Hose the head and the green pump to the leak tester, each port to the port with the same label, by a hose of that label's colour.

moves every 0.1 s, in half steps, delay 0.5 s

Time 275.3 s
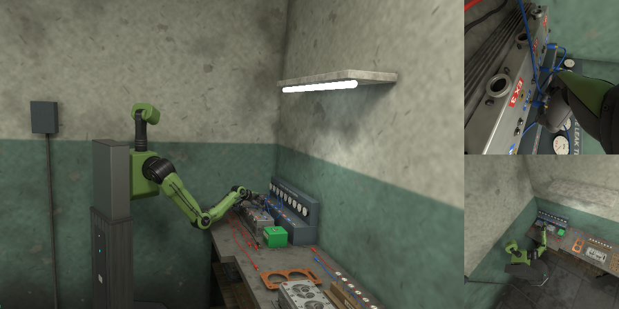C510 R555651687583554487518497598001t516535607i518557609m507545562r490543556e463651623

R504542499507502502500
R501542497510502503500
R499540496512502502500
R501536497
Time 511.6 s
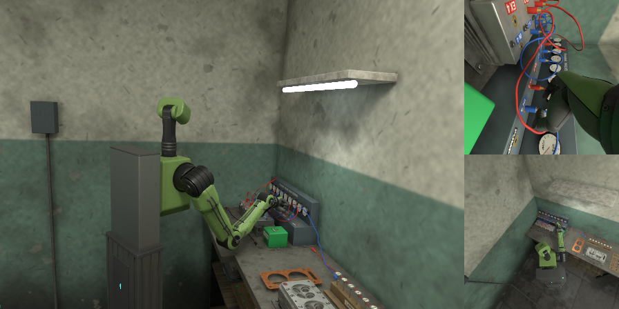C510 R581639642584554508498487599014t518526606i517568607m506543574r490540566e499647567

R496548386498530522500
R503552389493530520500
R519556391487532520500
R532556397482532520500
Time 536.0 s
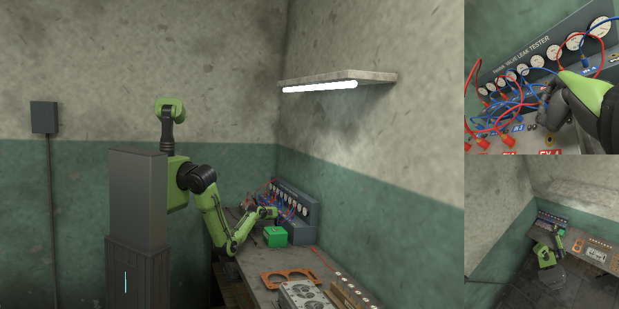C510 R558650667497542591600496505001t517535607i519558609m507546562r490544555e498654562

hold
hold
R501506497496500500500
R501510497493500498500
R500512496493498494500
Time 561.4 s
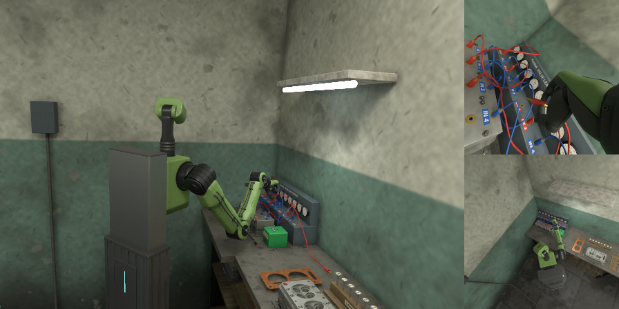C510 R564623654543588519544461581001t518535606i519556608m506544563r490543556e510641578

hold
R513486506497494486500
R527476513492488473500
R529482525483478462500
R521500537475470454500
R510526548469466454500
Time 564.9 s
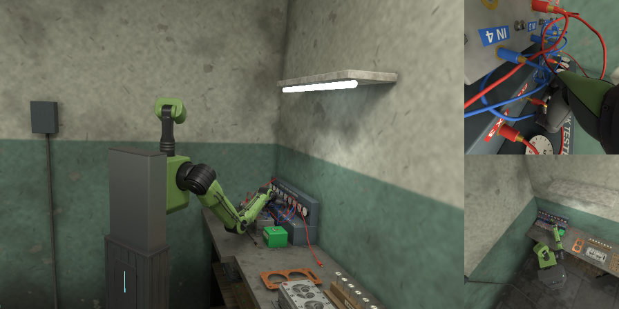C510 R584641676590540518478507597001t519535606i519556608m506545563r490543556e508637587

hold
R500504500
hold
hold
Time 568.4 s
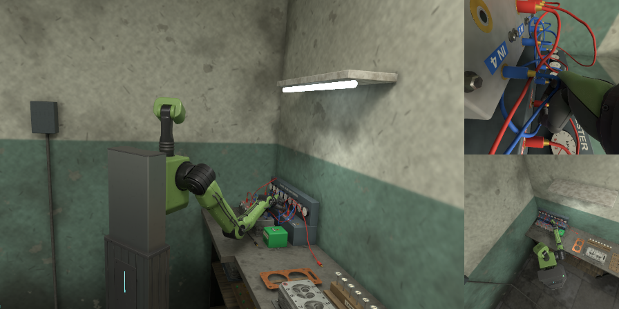C510 R583646673585548523489475596000t512536606i518557608m506545563r490543556e506643580

R506536498494500502500
hold
hold
R505536496502502506500
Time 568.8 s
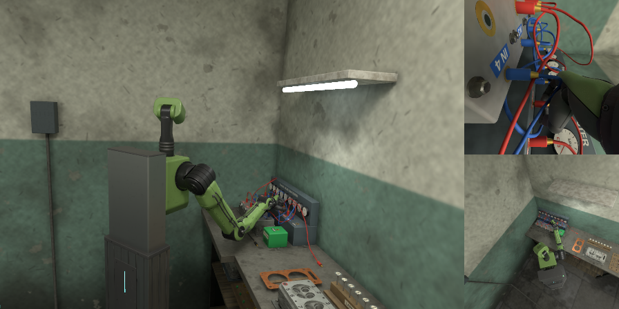C510 R583646673584549522489476596000t511537605i518558608m506545563r490543556e507642581

R509536494509502505500
R509536494506502504500
R507534495497500503500
R502534499484498502500
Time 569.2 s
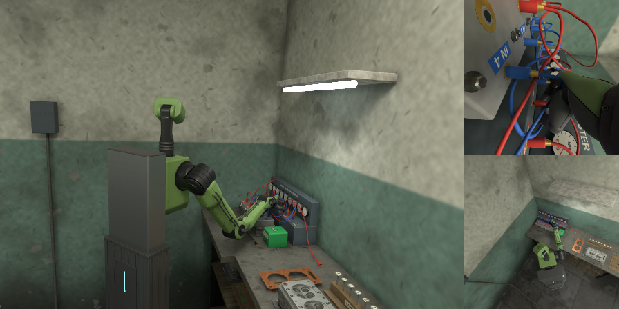C510 R583646673585549521488478597000t511537605i518557608m506545563r490543556e507642581

R497534499474496500500
hold
R501534497494500502500
hold
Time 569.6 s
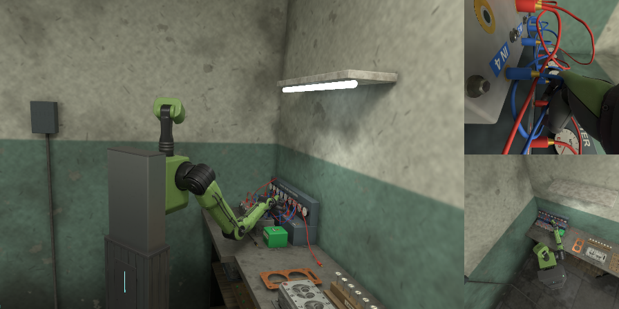C510 R583647673584548523490472595000t511537605i518558608m506545563r490543556e507642580

hold
hold
R506536498490500502500
R508536499486500503500
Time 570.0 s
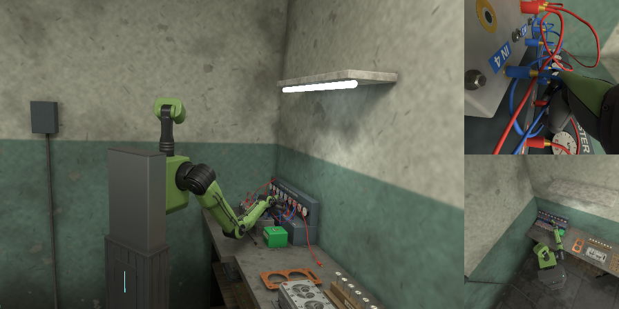C510 R583646673585549520488481597000t511537605i518558608m506545563r490543556e507642581

R506536498491500504500
R503536497499500503500
R500536494510502503500
R499536492515502505500
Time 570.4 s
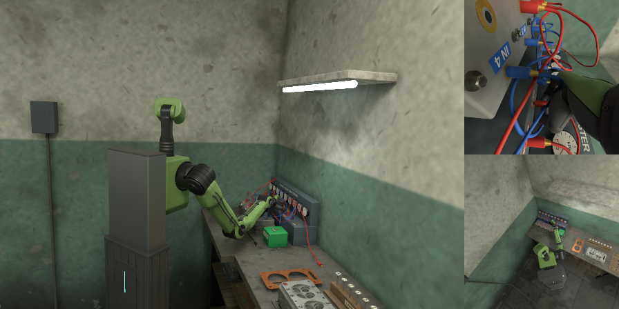C510 R583646673585549521488479597000t511537605i518558608m506545563r490543556e507641581

R500536494509502507500
R505536496
R505536496497500503500
R505532496496500501500t510525482i507471478
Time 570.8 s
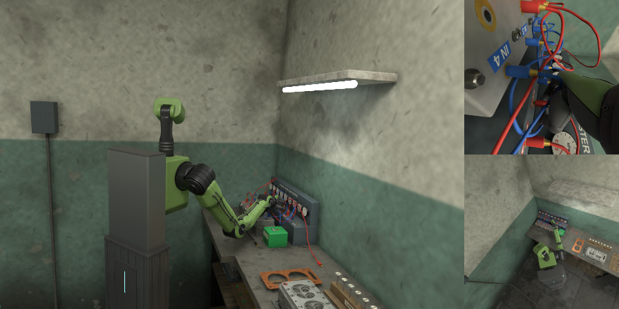C510 R583647673585549521488480597000t511537605i518558608m506545563r490543556e507642581

hold
hold
R502520499483498500500
R501510502471496498500
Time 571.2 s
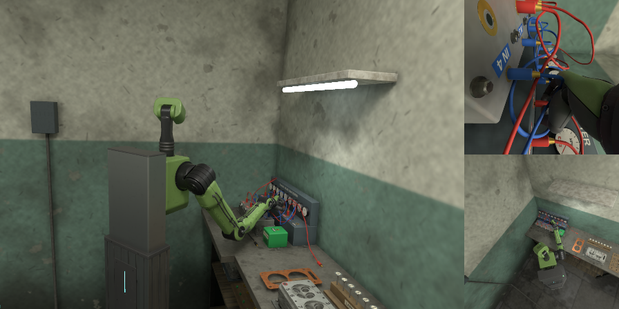C510 R583647673584549523490472595000t511537605i518558608m506545563r490543556e506643579

R500502504467494498500
R500496504471494497500
R500494504482496498500
R499492503
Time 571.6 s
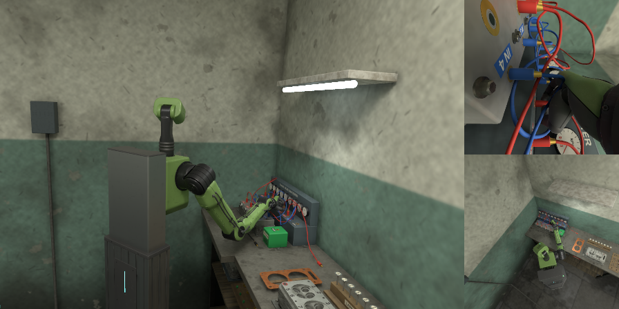C510 R583647673584549522489475596000t511537605i518558608m506545563r490543556e507643580

hold
hold
Rt507526481i507473479
Rt506519489i505479486m500499503r500499502
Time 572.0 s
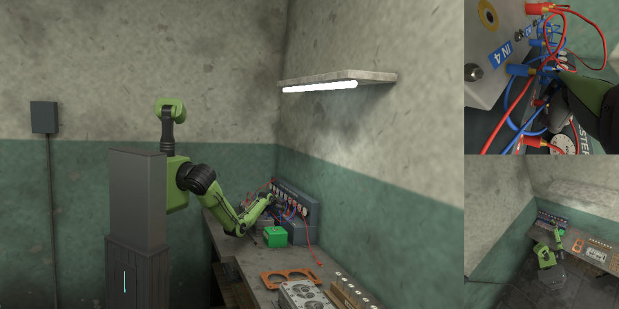C510 R583647673584551516486493599000t514536606i518558608m506545563r490543556e508640584

Rt503504497i501495496m500498507r500497506
Rt502492500i499509499m500499506r500499507
Rt502491500i499511499m500500504r500498507
R500498500498500501500t501491501i498511500m500500502r500499505
Rt500496501i499504501m500500505
hold
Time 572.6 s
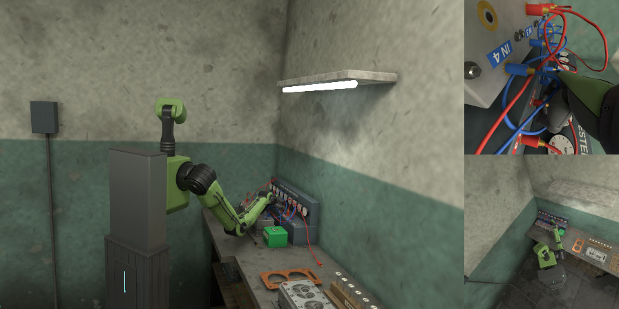C510 R583646673584551516486494599000t515535606i518557608m506544564r490543557e508640584

Rt500501499
Ri500499500
Rt500501500
R494496500
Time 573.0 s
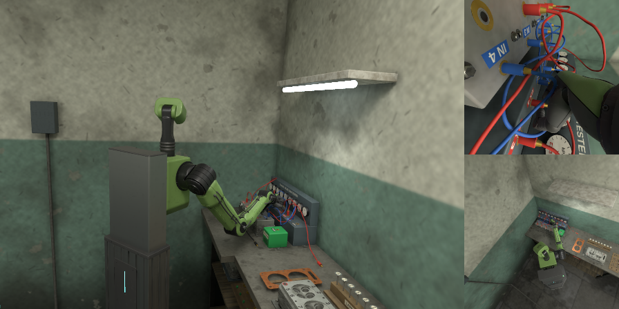C510 R583645673584551515486494599015t517526607i517568607m506543570r490540565e508639584

R488492498500498500500
R482488498
R480488497
R484492498
R492498497500500500500
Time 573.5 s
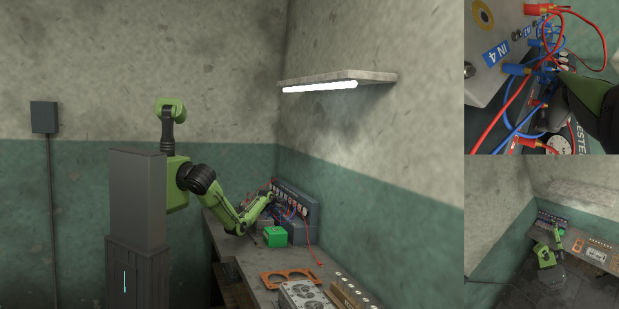C510 R583646673584552515486494599014t517526606i517568608m506544574r490540566e508639584

R497500499
hold
hold
hold
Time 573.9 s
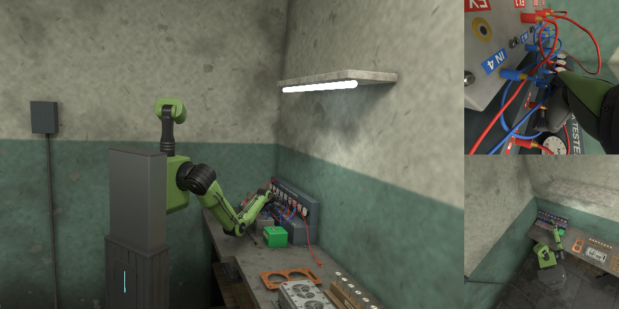C510 R579643673584552517484494599014t517526607i517568608m506544574r490540566e506640584

hold
R496498500500500500500
R488492496
R474484495501498502500
R467472492503498501500
R464458486503498503500
R470448473502502506500
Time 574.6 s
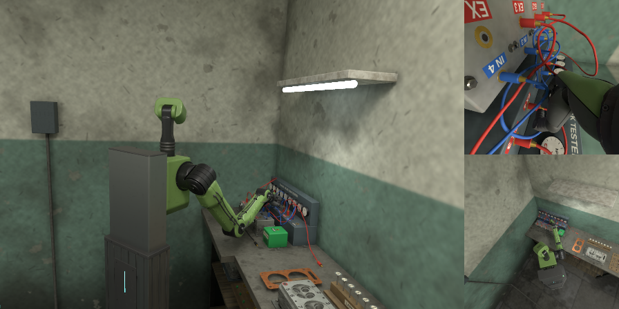C510 R579643673584552517484494599014t517526607i517568608m506544574r490540566e506641584

R481442441503512514500
R489448407504522522500
R495466384505530528500
R498490376504536531500
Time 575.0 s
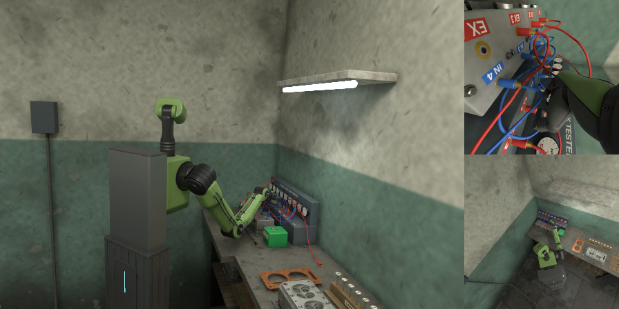C510 R573639671583552518483493598014t517526607i517568608m506544574r490540566e503643583

R502520379499538530500
R504542385495538530500
R518556388491540525500
R532554395490540519500
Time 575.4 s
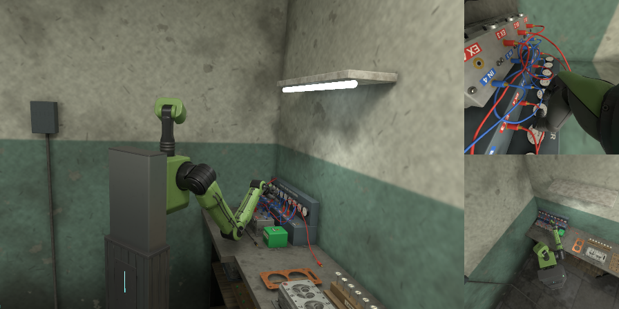C510 R569629658578561512494488599014t517526607i517568608m506544574r490540566e507644577

R532540417492532512500
R525524443496522506500
R512510471499512503500
hold
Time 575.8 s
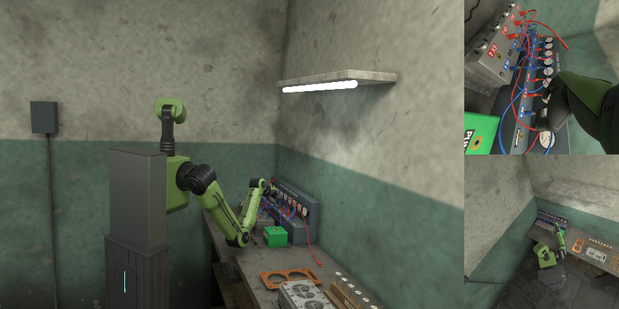C510 R568634633565576493522491597014t517526607i517568608m506544574r490540566e513646561

R502498499
hold
hold
hold
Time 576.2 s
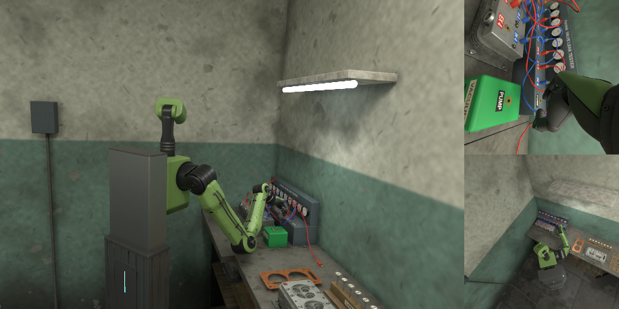C510 R574642617556580477541497591014t517526607i517568608m506544574r490540566e517645551

B498500505
B492500517
B487500530
R496498500 B485500533
